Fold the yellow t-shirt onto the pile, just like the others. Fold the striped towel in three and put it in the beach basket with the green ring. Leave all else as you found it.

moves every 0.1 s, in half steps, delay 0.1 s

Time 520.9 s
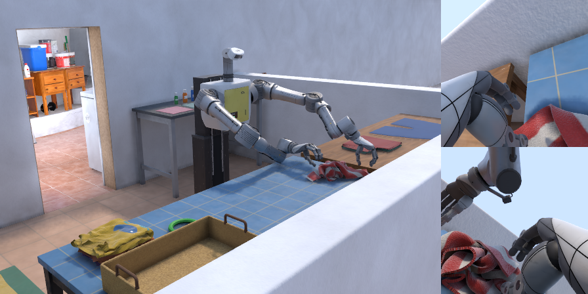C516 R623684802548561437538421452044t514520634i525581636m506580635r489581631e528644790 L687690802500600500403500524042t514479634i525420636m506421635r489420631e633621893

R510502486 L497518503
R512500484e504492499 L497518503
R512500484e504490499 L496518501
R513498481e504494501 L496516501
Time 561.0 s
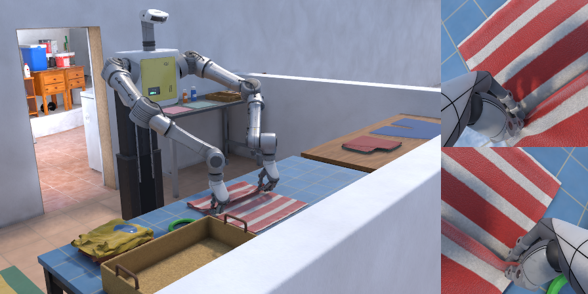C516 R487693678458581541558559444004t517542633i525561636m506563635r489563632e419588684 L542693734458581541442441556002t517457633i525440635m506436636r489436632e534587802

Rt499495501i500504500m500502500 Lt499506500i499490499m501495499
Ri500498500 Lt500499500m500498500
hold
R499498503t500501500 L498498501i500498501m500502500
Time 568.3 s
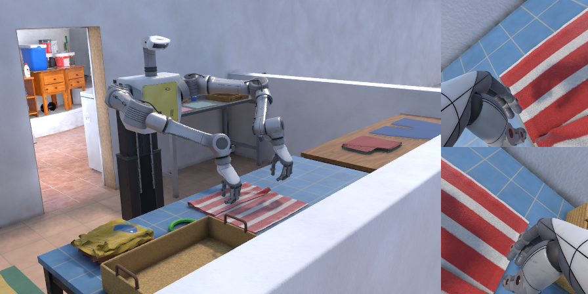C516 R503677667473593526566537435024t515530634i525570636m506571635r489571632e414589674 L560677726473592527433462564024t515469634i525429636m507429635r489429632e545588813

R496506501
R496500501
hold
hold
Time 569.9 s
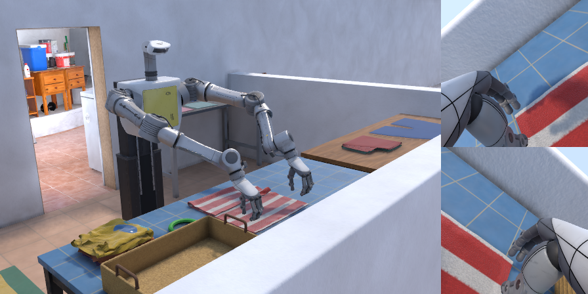C516 R526687644495600505572507431042t514522634i525580636m506580635r489580632e428606684 L583687703496600505429494570042t514478634i525420636m507420635r489420632e538605799

R506500494494500496500
L499496503
hold
hold
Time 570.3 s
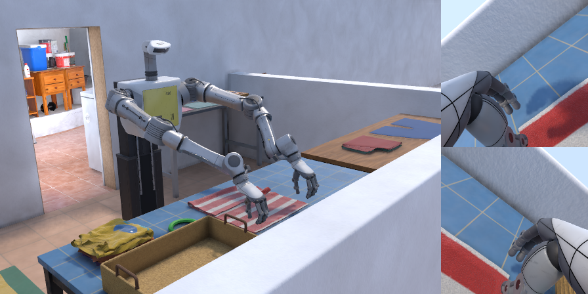C516 R530688641499600500572501431042t514522634i525580636m506580635r489580632e431609687 L587688700500600501429499570042t514478634i525420636m507420635r489420632e536608796

L496500501499500498500
hold
R497504503 L497504503500498500500
R497518503503500501500 L497518503501498504500
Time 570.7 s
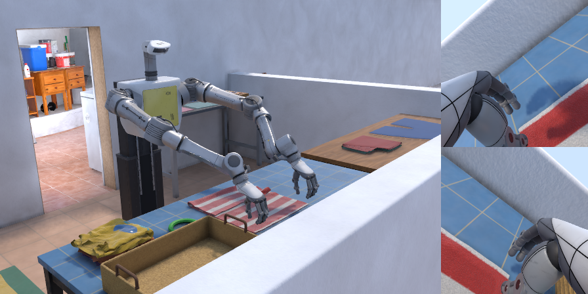C516 R530688640500600500572500431042t514522634i525580636m506580635r489580632e431609687 L587688699500600500429500570042t514478634i525420636m507420635r489420632e536608796

R499530503505502503500 L496528501504500505500
R498532501504502505500 L498532501503500503500
R498530501504500505500 L498530501503498503500
R496524506503500503500 L499530503505498503500
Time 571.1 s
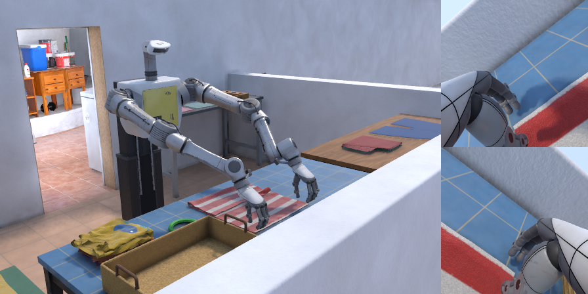C516 R531693640498600503572503430042t514522634i525580636m506580635r489580632e436614693 L587693699498600502428497570042t514478634i525420636m507420635r489420632e532612792

R492510509e538516553 L497522503
R490498508 L493508504502500499500
hold
L491498505500500500500
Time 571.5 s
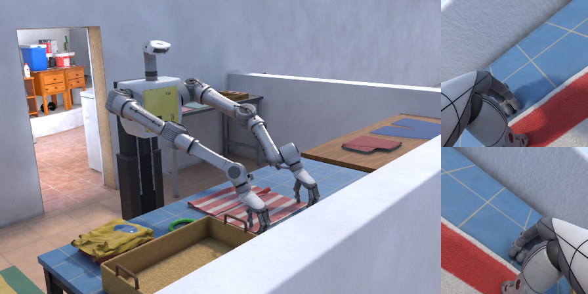C516 R531698640496600505572506430042t514522634i525580636m506580635r489580632e444618703 L588699699496600504428494569042t514478634i525421635m507420635r489420632e526617786

hold
Rt501505500i500496500m500497500r500496500 Lt501496500i500504500m500503500r500504500
R490494508t501506500i500494500m500495500r500494500e492496488 L492498507t501494500i500505500m500505500r500506500
R488494508t501506500i500494500 L490498508
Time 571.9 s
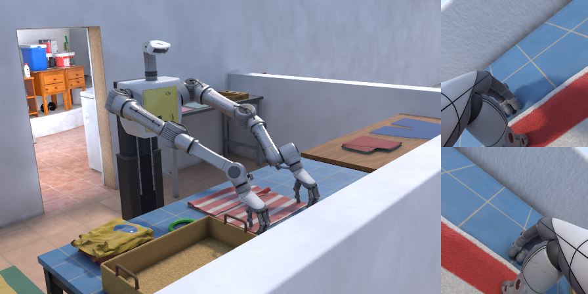C516 R531698640496600504572506430040t514523634i525579636m506579635r489580632e444618703 L588699699496600504428494569041t514478634i524421635m507420635r489420632e526617786

Rt501505500i500494500m500495500r500494500 Lt501496500i500506500m500505500r500506500
R488496508t501504500i500494500m500495500r500494500 L490498509t501496500i500505500m500505500r500506500
Rt501504500i500494500m500495500r500494500 Li500506500r500506500
R490494508t501504500i500494500m500495500r500494500 L490498509t501496500i500506500m500505500r500506500
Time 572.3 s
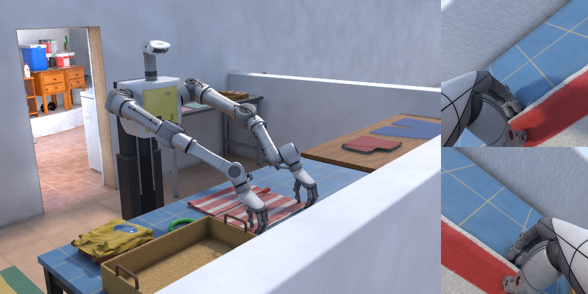C516 R531698640496600504571506430026t515530634i525571636m506573635r489572632e441616698 L587699699496600504428494569029t515472634i525427636m507427635r489428632e527617787

R490494508t501504500i500494500m500495500r500494500 Lt501496500i500506500m500505500r500506500
R490496508t501504500i500494500m500495500r500494500 L492498507i500506500m500505500r500506500
R490496508t501504500i500494500m500495500r500494500 L492498507t501496500i500506500m500505500r500506500
R490496508t501504500i500494500m500495500r500494500 L492498509t501496500i500506499m500505500r500506500
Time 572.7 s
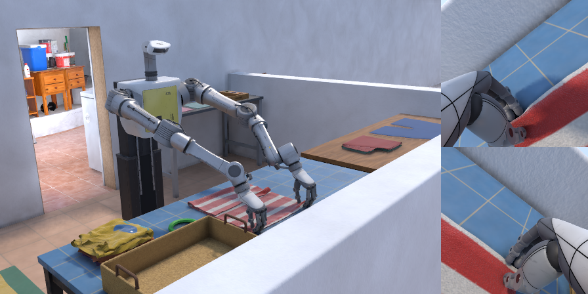C516 R530698641496600504571506430014t516534634i525563636m506566635r489564632e439614696 L587699699496600504428494569019t516468634i525434636m507433635r489436632e528616788

R490496508t501504500i500493499m500495500r500494500 L492498509t501496500i500507499m500505500r500506500
Rt501504500i500493499m500495500r500494500 L492498507t501495500i500506500m500505500r500506500
R492496507t501504500i500494499m500495500r500494499 L492498507t501495500m500505500r500506500
Rt501504500i499496499m500495500r500495499 Lt501495500i500505500m500505500r500505499
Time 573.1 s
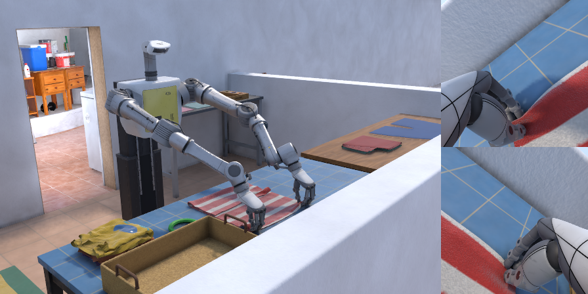C516 R529698641496600504571506430002t517539634i525555635m506560635r489557632e438613694 L586699700495600504428494569008t516464634i525441635m507439635r489443632e529616790

R492496507t501504500m500495500 L494498506t501495500i500506499m500505500
R492496507t501505500m500495500r500498500 L494500506t501494500i500507499m500506500
R492496507t501505500i500498500m500495500 L492500507t500497499m500507499r500501500
Rt501506500 Lt501489497i498507498m499505498
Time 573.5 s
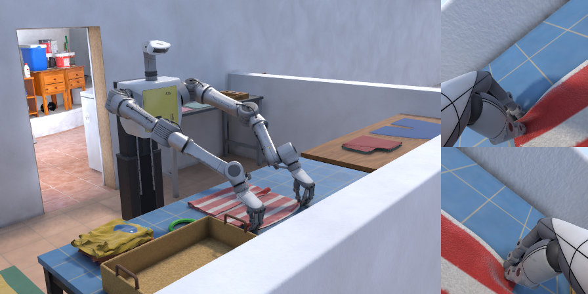C516 R529698642496600504571506430000t517542635i525553635m506555636r489552631e437613693 L586699700496600504428494569003t516462635i526444636m507442636r489448631e530616791

Rt501507499 Lt503472490i496514494m499510495
Rt501512496i498494498m500496498 Lt505459482i494520491m498513493
Rt503526489i496486494m499492495 Lt506457479i493522489m499514492
Rt505538480i493479490m499488493 Lt506458479
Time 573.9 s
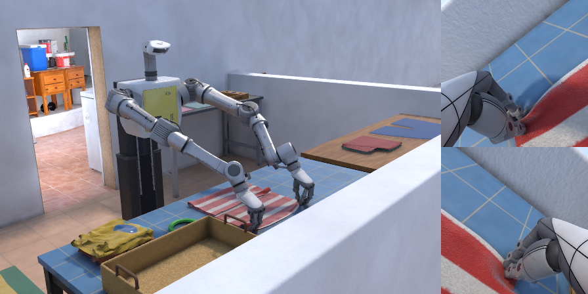C516 R529698642496600504572506430000t517545635i526554636m506553636r489551631e437612693 L585699701495600504428494569000t516462635i526447635m506444637r489449631e530615791

Rt505539479i493478489m499488493 Lt506458479
Rt505535480 Lt506457479i493522489
R492496507t504533481 Lt506458479
Rt504532481i493477488m500499498r500502500 Lt506457479m496514493
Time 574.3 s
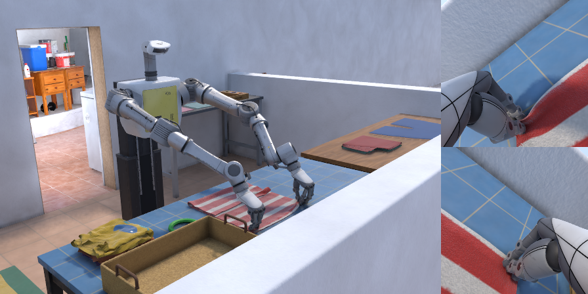C516 R529698642496600504572506430000t519552633i527556636m505543631r489551631e437612693 L585699701495600504428494569000t517461635i526447635m510444636r489449631e530615791

R493496504t504532481i492475488m500497498r500500501 Lt506457479
Rt504532482r500500501 Lt506457479
Rt504531482m500497499r500499500 Lt506457478
Rt504531482 Lt506457478m496515492
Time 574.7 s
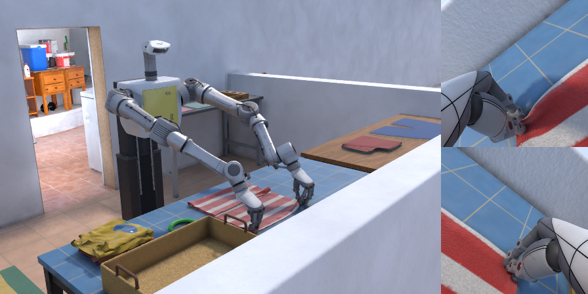C516 R528697642496600504572506430000t519553633i527557637m505542630r489552632e436612692 L585699701495600504428494569000t517461635i526447635m509444637r489449631e530615791

Rt504530482 Lt506457478
R493486504497500499500t504530482i491475488 L494490506499500498500t506457479
R490474508494500496500t499493502i497498499m501513505r500504500 L490476509496500495500t506458479
R487466511494500494500t498491501i498499499 L489464512494502494500t506458479
